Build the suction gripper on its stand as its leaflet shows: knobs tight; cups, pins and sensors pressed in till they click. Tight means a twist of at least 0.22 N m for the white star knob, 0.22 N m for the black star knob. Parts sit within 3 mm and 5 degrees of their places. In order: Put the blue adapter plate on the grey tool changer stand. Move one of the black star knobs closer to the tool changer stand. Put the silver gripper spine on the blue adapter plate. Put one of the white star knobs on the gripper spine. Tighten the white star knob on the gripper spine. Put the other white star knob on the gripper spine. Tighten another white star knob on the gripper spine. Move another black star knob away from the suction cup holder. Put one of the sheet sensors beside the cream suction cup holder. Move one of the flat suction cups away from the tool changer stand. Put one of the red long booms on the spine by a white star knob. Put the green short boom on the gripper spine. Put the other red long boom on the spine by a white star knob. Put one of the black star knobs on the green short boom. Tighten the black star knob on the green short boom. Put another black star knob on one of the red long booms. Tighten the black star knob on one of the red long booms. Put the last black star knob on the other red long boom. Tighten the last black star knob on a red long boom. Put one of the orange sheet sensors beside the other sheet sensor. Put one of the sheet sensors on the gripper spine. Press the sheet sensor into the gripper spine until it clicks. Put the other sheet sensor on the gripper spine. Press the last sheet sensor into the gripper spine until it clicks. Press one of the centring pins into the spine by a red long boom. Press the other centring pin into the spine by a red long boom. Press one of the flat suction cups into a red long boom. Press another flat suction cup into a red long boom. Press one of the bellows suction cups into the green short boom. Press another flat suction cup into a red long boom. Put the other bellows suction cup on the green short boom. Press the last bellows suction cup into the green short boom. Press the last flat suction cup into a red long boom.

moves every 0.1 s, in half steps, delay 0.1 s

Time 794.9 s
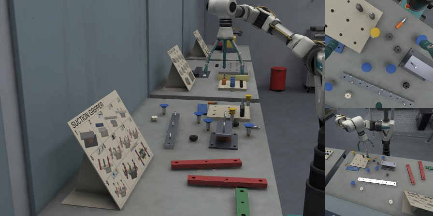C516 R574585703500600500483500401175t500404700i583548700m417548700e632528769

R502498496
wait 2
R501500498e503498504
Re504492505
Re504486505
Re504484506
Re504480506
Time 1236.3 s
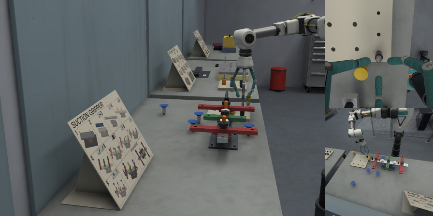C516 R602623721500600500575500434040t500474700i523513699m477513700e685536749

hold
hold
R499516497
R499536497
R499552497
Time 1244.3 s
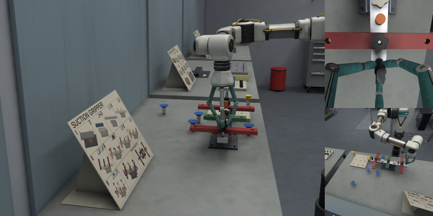C516 R556617592504600496576494435015t500488698i513509699m488508699e590540676

R504510497
R501510498
hold
hold
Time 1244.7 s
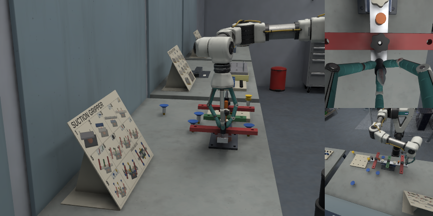C516 R556619592504600496576494435015t500488698i513509699m488508699e590541676

Rt501523491i462482481
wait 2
R504512497
R504522497
R503532499
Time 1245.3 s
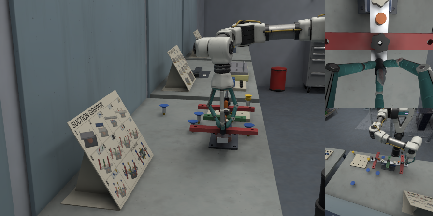C516 R556619592504600496576494435015t500488698i513509699m488508699e590541676

R501532498
R501530498
hold
Rt500527488i464478481m536478480
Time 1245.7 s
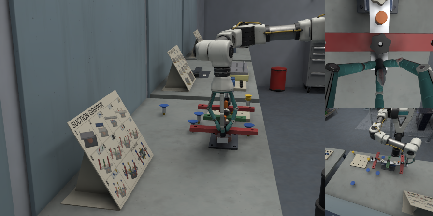C516 R556622592504600496576494435015t500488698i513509699m488508699e590543676

hold
hold
R503506499
R503494499
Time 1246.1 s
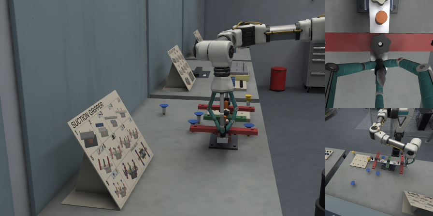C516 R556622592504600496576494435015t500488697i513508699m488508699e590543676

R503492499
R503492499
hold
hold
